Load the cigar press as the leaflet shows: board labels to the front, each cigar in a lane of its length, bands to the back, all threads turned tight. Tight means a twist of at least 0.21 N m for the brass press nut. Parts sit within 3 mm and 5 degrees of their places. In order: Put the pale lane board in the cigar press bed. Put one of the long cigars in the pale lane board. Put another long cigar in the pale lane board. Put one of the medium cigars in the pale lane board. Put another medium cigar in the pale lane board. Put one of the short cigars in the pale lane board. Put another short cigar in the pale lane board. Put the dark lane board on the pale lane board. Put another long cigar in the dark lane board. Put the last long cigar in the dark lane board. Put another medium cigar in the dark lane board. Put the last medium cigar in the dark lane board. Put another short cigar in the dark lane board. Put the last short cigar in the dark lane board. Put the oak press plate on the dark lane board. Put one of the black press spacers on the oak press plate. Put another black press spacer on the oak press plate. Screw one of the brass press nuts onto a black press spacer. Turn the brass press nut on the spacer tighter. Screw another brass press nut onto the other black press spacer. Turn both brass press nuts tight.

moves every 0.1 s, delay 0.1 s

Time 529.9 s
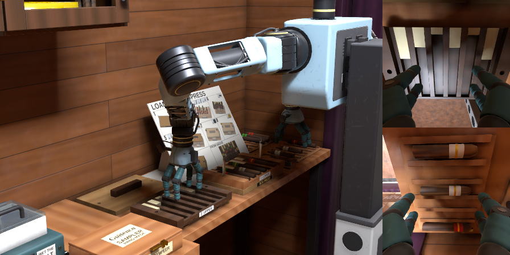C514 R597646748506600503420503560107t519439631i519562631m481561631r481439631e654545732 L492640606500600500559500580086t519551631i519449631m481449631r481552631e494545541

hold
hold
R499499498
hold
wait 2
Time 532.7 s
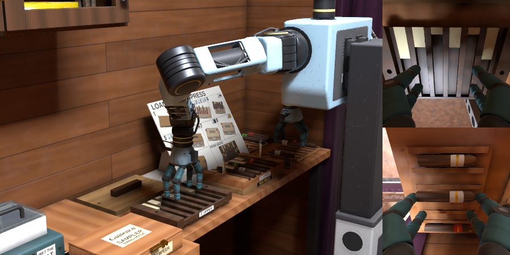C514 R593641742507600504419503559096t519444631i519557631m481545632r481455632e654545732 L492640606500600500559500580086t519551631i519449631m481449631r481552631e494545541

R469469445505500496500t500504500i500493501m500502500r500498500e473506512
R468470444505500495500i500494501m500503500r500497500e463509515
R466470446506500495500t500503500i500495501m500504500r500496500e452510517
R464471448506500495500t500502501i500496501m500504500r500496500e441512516
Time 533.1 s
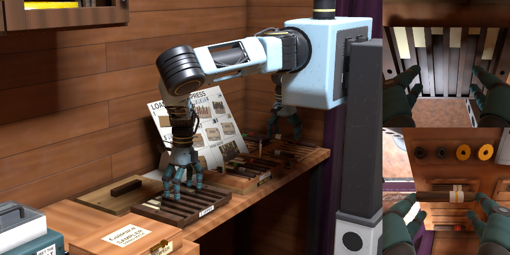C514 R583630724511599511420503559097t519444631i519557631m481547632r481454632e644548736 L492640606500600500559500580086t519551631i519449631m481449631r481552631e494545541

R463474447506500496500i500497501m500504500r500496500e432512513
R464479444505500496500t500503501i500495501m500501500r500499500
R466486441505500496500t500506501i500491502m500496500r500504500
R466493440504500496500
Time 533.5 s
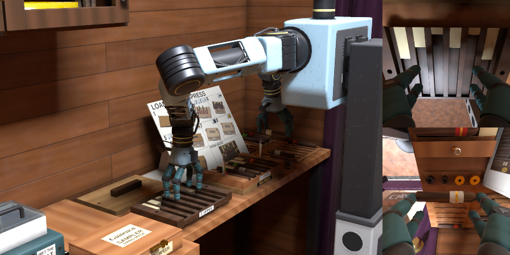C514 R571622706516597518420502560097t519444631i519558631m481550632r481450632e620552739 L492640606500600500559500580086t519551631i519449631m481449631r481552631e494545541

R465503442504500497500t500506501i500490502m500495500r500505500
R465514447504499498500e426522475
R474531460504499500500
R484544475i500492502m500501500r500499500
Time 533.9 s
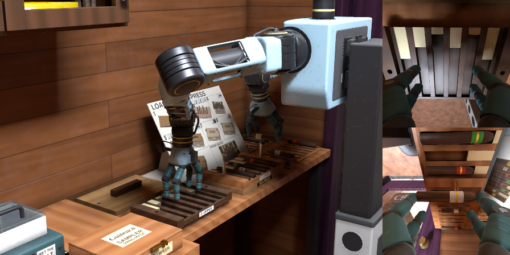C514 R560624688520595523420502560096t519445631i519557631m481545632r481455632e595560732 L492640606500600500559500580086t519551631i519449631m481449631r481552631e494545541

R493546487501500502500t500504501i500494501m500503500r500497500
R497540494t500503501i500495501m500505500r500496500
R499525497t500502500i500496500m500504499r500496499
R500513499t500505501i500491502m500499500r500501500
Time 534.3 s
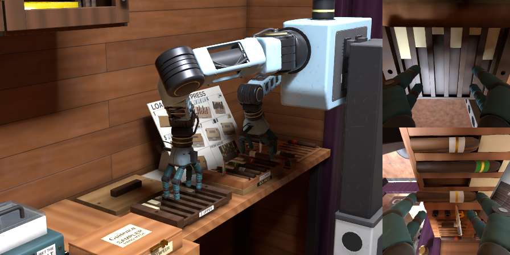C514 R556638683519595525420501560097t519444631i519558631m481548633r481453632e591567727 L492640606500600500559500580086t519551631i519449631m481449631r481552631e494545541

Rt500506501i500490502m500496500r500503500
Rt500507501i500489502m500495500r500505500
hold
Ri500490501m500499500r500501500
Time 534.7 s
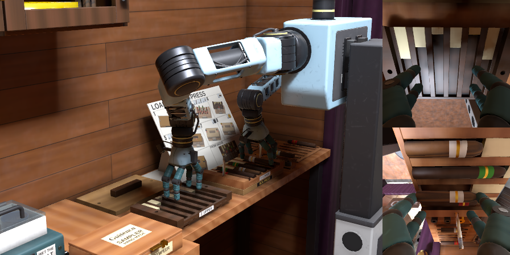C514 R556640682519595525420500560096t519445631i519557631m481544632r481456632e592567727 L492640605500600500559500580086t519551631i519449631m481449631r481552631e494545541

Rt500504500i500493501m500502500r500498500
Rt500503500i500494501m500504500r500496500
R502500501t500502500i500495501m500505499r500495499
R502500502i500496501
Rm500504500r500496500
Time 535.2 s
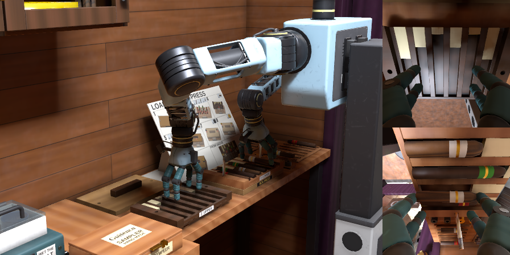C514 R556640683519595525420500560097t519444631i519557631m481548632r481452632e592567727 L492640606500600500559500580086t519551631i519449631m481449631r481552631e494545541

Rt500502501i500497501m500503500r500497500
R502499500
hold
Rt500506501i500491502m500495501r500505501
R501502500t500507501i500488502m500493501r500507501
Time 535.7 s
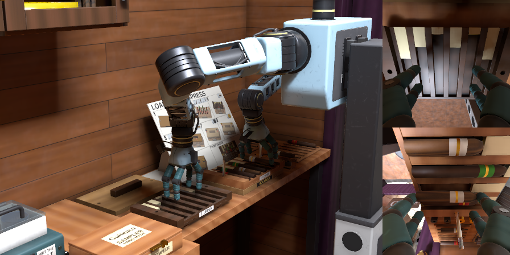C514 R557640683519595525420500560098t519444631i519558631m481551632r481449632e592567727 L492640606500600500559500580086t519551631i519449631m481449631r481552631e494545541

R502506499
R502508498m500496500r500504500
R502509498t500505501i500491502m500499500r500501500
R502507499t500504500i500493501m500502499r500498499
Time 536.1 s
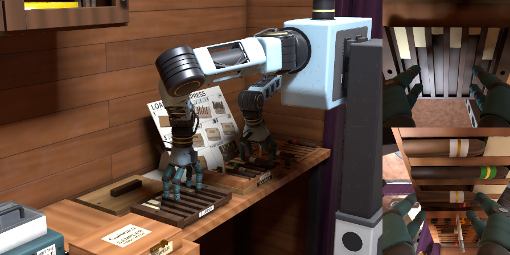C514 R557641683519595525420500560096t519445631i519557631m481544633r481456632e592568727 L492640606500600500559500580086t519551631i519449631m481449631r481552631e494545541

Rt500503501i500494501m500504500r500496500
R501502500t500503500i500495500m500505499r500495499
Rt500502501i500496501
Rm500503499r500497499
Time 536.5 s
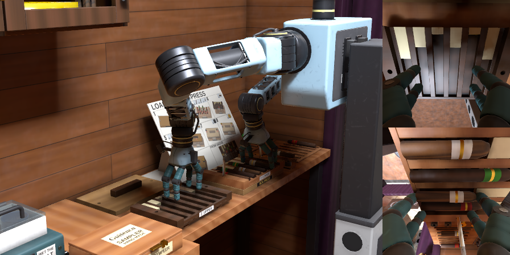C514 R557643682519595525420500560097t519445631i519558631m481548632r481452632e592569726 L492640606500600500559500580086t519551631i519449631m481449631r481552631e494545541

Ri500496501m500502500r500498500
Rt500502500i500497500
Rt500501500i500499500m500499500r500501500
Rt500499500i500501500m500499500r500501500
Rt500497500i500503500m500502500r500498500
Rt500495500i500505500m500505500r500495500
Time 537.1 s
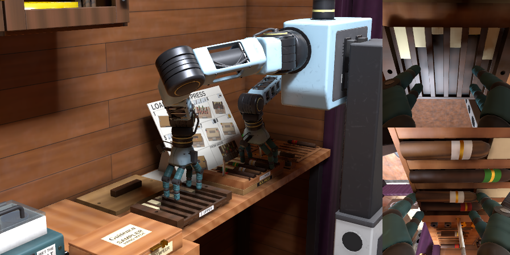C514 R557643682519595525420500560100t519443631i519559631m481550632r481450632e592569726 L492640606500600500559500580086t519551631i519449631m481449631r481552631e494545541

Rt500488498i500511498m500517499r500483499
Rt500491499i500507500r500484499
Rm500512498
Rr500495499
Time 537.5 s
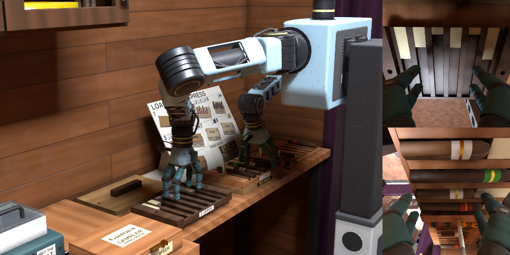C514 R557643682519595525420500560112t519432630i519568630m481565631r481435631e592569726 L492640606500600500559500580086t519551631i519449631m481449631r481552631e494545541

hold
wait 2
R502497500
R502491500
R501484500
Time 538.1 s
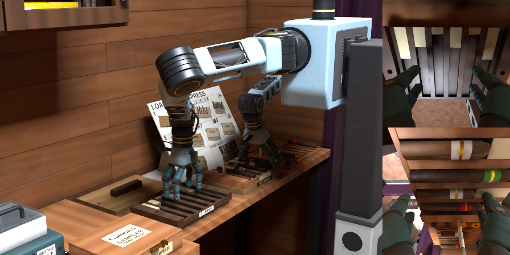C514 R557643682519595524420500560112t519432630i519568631m481568630r481432630e592568726 L492640606500600500559500580086t519551631i519449631m481449631r481552631e494545541

R501479500e498489504
R501477500
R501483500
hold
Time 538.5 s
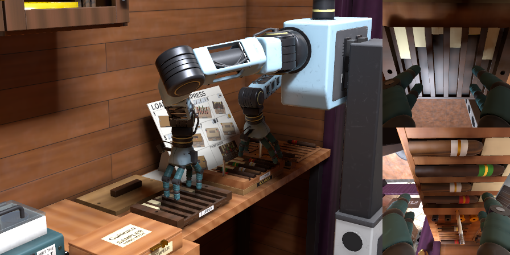C514 R557636682518595524420500559112t519432630i519568631m481568630r481432630e592565728 L492640606500600500559500580086t519551631i519449631m481449631r481552631e494545541

hold
hold
hold
L501510500
L501520500e497510507
